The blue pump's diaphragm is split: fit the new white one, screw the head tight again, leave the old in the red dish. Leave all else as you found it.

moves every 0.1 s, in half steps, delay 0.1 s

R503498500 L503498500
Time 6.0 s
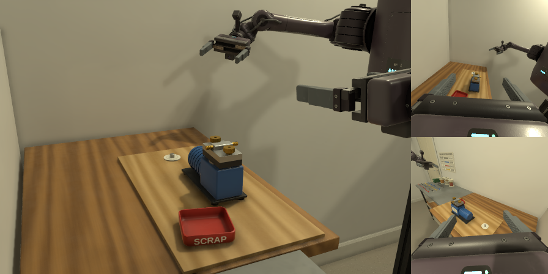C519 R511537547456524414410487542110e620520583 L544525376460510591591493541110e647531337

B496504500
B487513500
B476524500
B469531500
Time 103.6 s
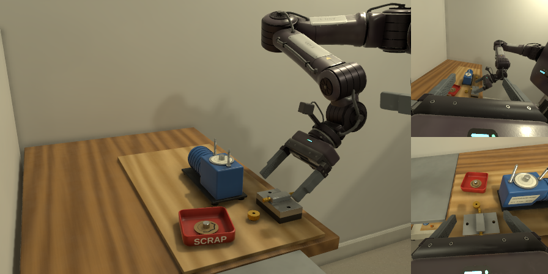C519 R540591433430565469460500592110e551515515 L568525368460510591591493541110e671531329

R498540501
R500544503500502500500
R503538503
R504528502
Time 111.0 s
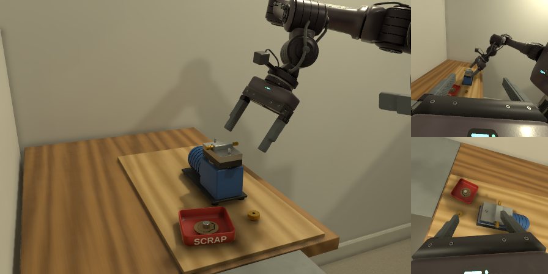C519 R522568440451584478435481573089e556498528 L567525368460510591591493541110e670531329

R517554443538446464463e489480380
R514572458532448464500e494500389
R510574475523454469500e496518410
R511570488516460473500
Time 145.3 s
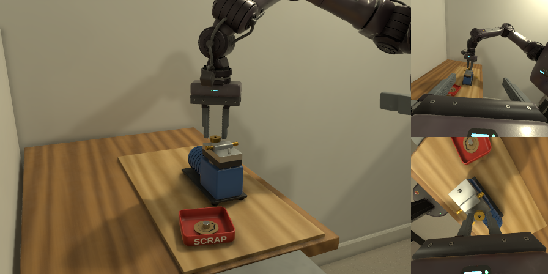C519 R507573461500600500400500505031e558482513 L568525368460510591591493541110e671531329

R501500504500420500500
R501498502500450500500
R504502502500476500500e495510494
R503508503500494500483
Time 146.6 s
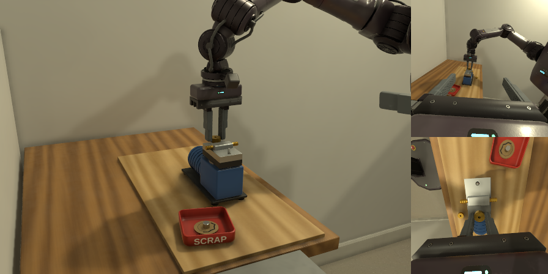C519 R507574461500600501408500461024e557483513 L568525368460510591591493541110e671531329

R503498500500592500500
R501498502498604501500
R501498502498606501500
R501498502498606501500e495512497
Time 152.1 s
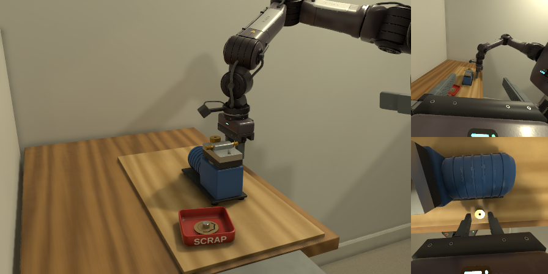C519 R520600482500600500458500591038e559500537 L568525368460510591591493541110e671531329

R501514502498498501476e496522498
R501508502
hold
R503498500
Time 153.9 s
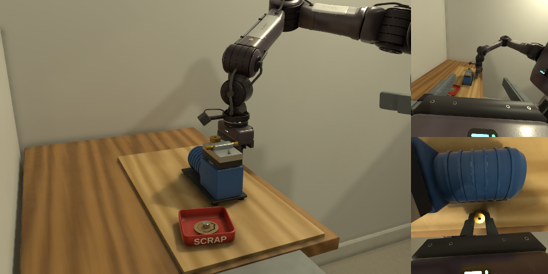C519 R520604481500600500457500590023e559503537 L568525368460510591591493541110e671532329

R500418494500456500500
R498402489500436500500
R497396479502420499500
R495398464502410499500
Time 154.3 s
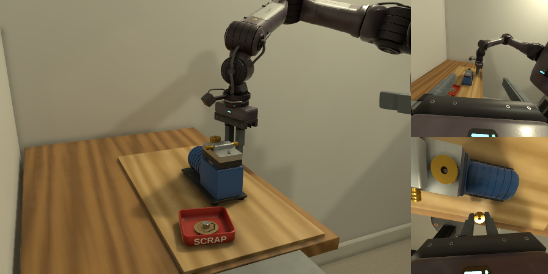C519 R520588480499600499431500572023e561497538 L568525368460510591591493541110e671532329

R491408447500406500500e494434441
R489422433500406500500e497428426
R486446422500414500500e492446412
R486470417500424500500
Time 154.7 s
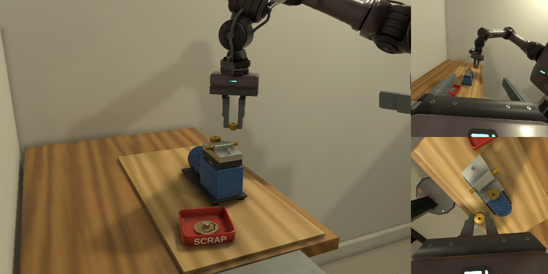C519 R518568469500600500400500510023e561483528 L568525368460510591591493541110e671531329

R487490424500438500500
R487506437498452501500
R490514455498468501500
R496514471500480500500
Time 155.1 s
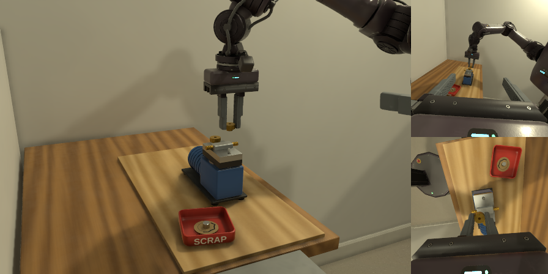C519 R514565451500600500407500462023e559479510 L568525368460510591591493541110e671531329

R498510486500488500500
R500508494498494501500
R500506500498496501500
R501504502
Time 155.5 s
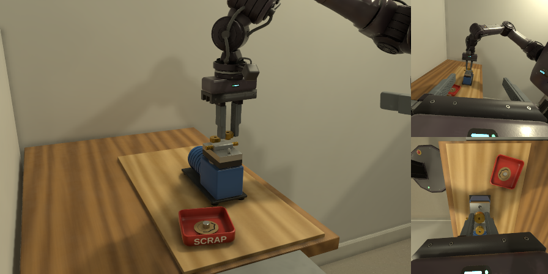C519 R513568447500600500412500452023e558480506 L568525368460510591591493541110e671531329

R501502502
R501502502
hold
hold
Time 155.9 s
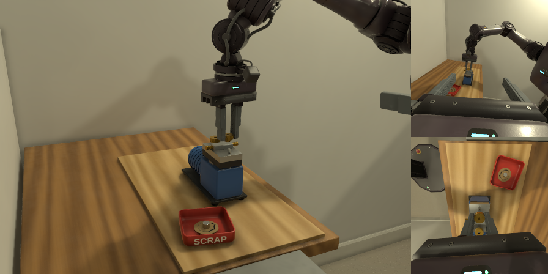C519 R513569446500600500413500451023e558480505 L568525368460510591591493541110e671531329

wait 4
R501500504
hold
hold
R503498503
hold
R504500499499500498500
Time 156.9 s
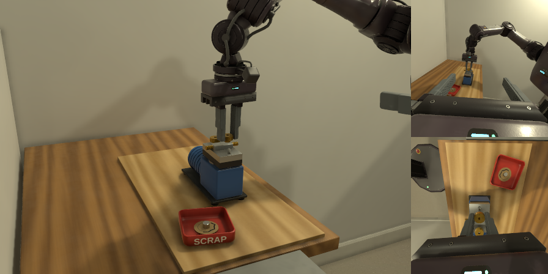C519 R513569447500600500413500451023e558480505 L568525368460510591591493541110e671531329

R506504495
R506506495
R506506495
R505506496
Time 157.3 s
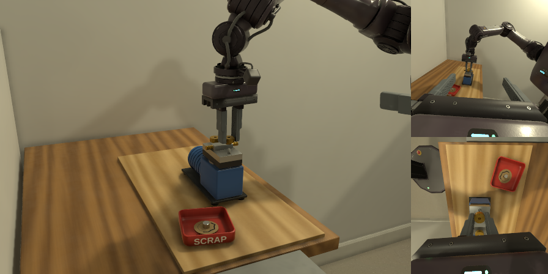C519 R514570445501600500413500451023e557481505 L568525368460510591591493541110e671531329

R504508499
R503510500
R503512503
R501512504
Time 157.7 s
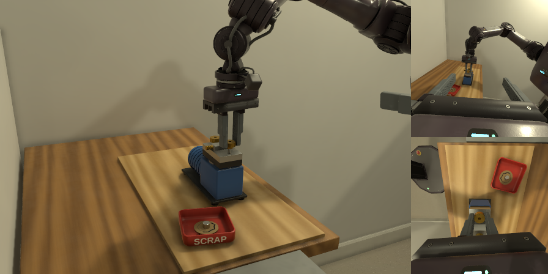C519 R514572444501600500413500451023e557482504 L568525368460510591591493541110e671531329

R503510503
R503506503
hold
hold
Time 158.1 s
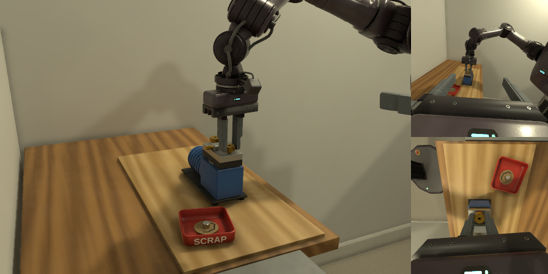C519 R514574444500600499413500451023e556483504 L568525368460510591591493541110e671531329

R501498504500514500500
R501498504501536502500
R501500504501568502500
R502500506500596500500
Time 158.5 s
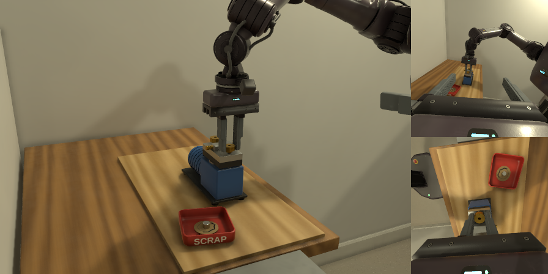C519 R514574444500600500405500469023e556484504 L568525368460510591591493541110e671531329

R502500506500610500500
R502500506500612500500e498504491
R504500505500612500500
R504500505500612500500e499502490
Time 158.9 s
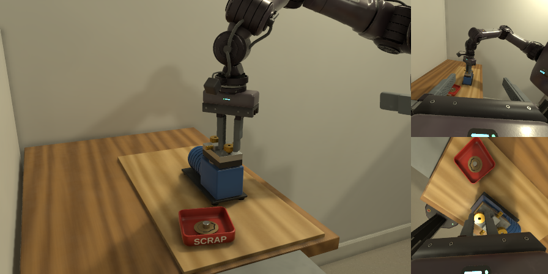C519 R514574444500600500413500549023e555487506 L568525368460510591591493541110e671531329

R504500505500614500500
R504500505502614499500e499500487
R504500505502612499500e501496489
R504500505500612500500e499500490
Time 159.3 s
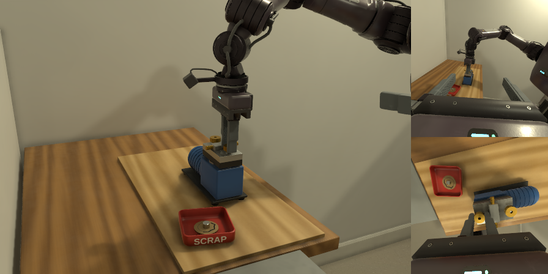C519 R514574445500600500481500598023e555487506 L568525368460510591591493541110e671531329

R504500505500612500500e498504491
R504500505500612500500e498504491
R504500505500612500500e499500490
R503500503500612500500e499504490
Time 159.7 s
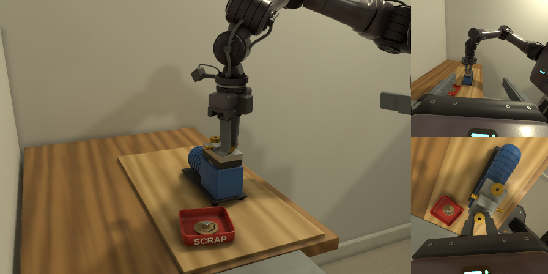C519 R514574445500600500562500579023e555487506 L568525368460510591591493541110e671531329

R504500502500612500500e499502490
R503500503500608500500
R503500503500580500500e498506494
R503500503500550500510
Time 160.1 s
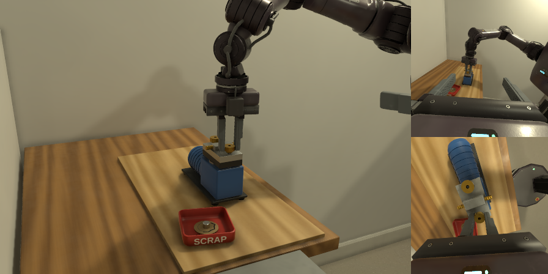C519 R514574445500600500600500509023e555487506 L568525368460510591591493541110e671531329

R503500503500524500508e501498489
hold
hold
hold
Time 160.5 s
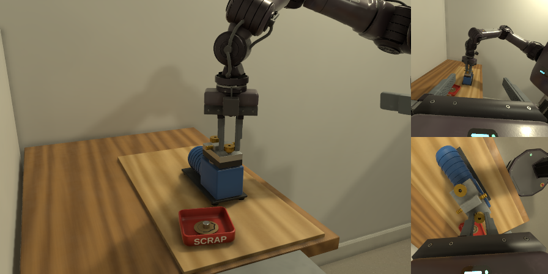C519 R514574445500600500600500494029e555487505 L568525368460510591591493541110e671532329

hold
R501496502
R501492502
R501488502500498500500
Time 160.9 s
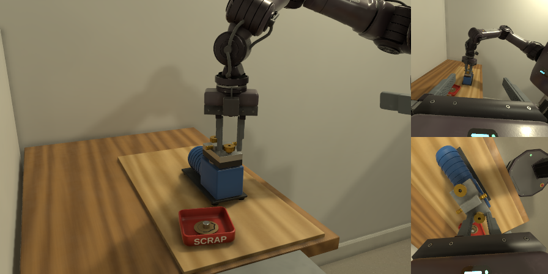C519 R514574445500600500600500494031e555487505 L568525368460510591591493541110e671531329

R503490503500484500500
R503496503500464500500
R503500503500432500500
R501500502500402500500e507482486
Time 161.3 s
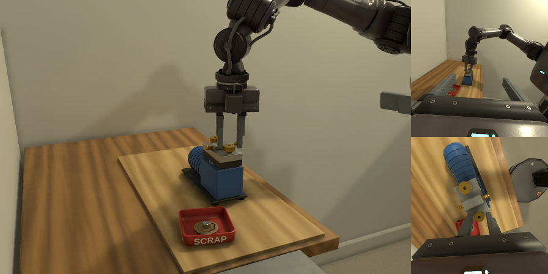C519 R514573445500600500599500514031e555486505 L568525368460510591591493541110e671531329

R501498502499388498500
R503498503500384500500
R503498503498384501500e505490490
R500498503500384500500e501500492
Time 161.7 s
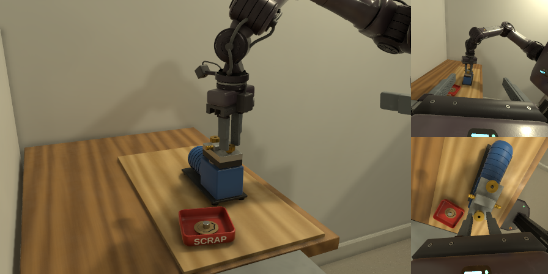C519 R514573445500600500555500584031e557481503 L568525368460510591591493541110e671531329

R500500503500384500500
R503500503500384500500e498506494
R503498503500386500500
R501500504499386498500e498504494
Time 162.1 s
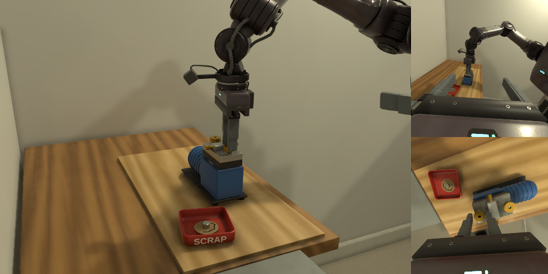C519 R514573445500600500470500595031e558480503 L568525368460510591591493541110e671531329

R501498502500384500500e496508495
R503500503500384500500
R503500503500384500500e499502493
R503498503500384500500e495510497
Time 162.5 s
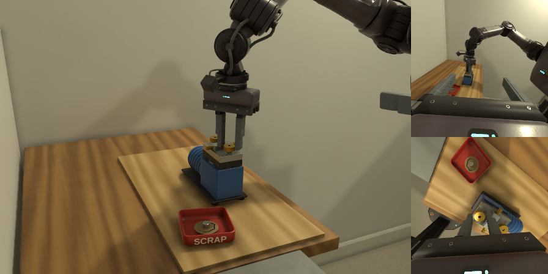C519 R514573445500600500407500538031e558480503 L568525368460510591591493541110e671531329

R501500504499386498500
R500498503499390498488e501502492
R501498502500418500500
R503500503500454500500
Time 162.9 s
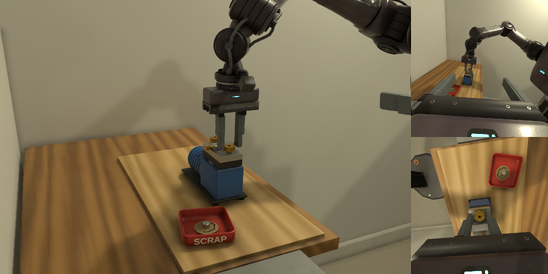C519 R514573445500600500410500457031e558480503 L568525368460510591591493541110e671531329

R503498503500492500500
R503498503500528500500
R503498503500566500500
R503498503500594500494
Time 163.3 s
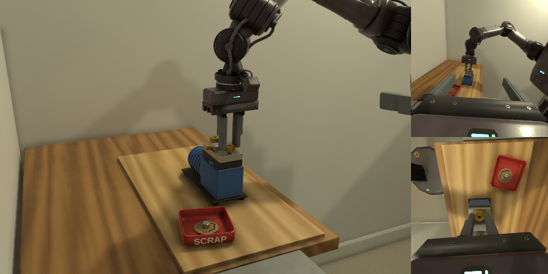C519 R514573445500600500408500461024e558481503 L568525368460510591591493541110e671532329

R503498503500606500500
R503498503500608500500
R503498503498608501500e493514498
R503498503498608501500e496506495
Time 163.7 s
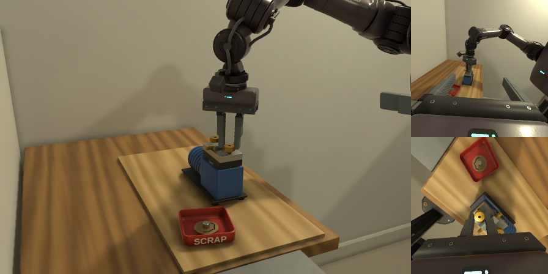C519 R514573445500600500408500539023e555486505 L568525368460510591591493541110e671532329

R503498503500608500500e499500490
R503498503500610500500
R503498503500610500500e498504491
R503498503500608500500e499500487
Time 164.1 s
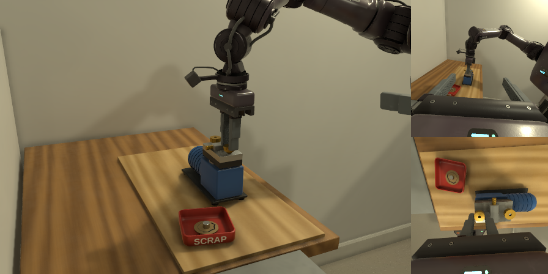C519 R514573445500600500467500594023e555486506 L568525368460510591591493541110e671531329

R503498503500608500500e499500487
R501498504500608500500e499502493
R501498504500608500500e499500490
R501498504500608500500e498504491
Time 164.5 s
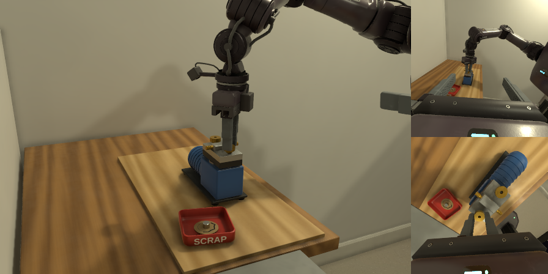C519 R514573445500600500546500589023e555486505 L568525368460510591591493541110e671531329

R501498504500610500500e499500490
R501498504500610500500
R503498503500608500500e499502490
R503498503500608500500
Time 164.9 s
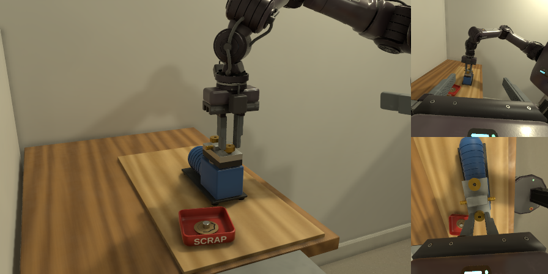C519 R514573445500600500597500525023e555487506 L568525368460510591591493541110e671531329

R503498503500608500500e499500487
R503498503500608500500e499500490
R503498503500608500500e499500490
R503498503500604500510e499502493
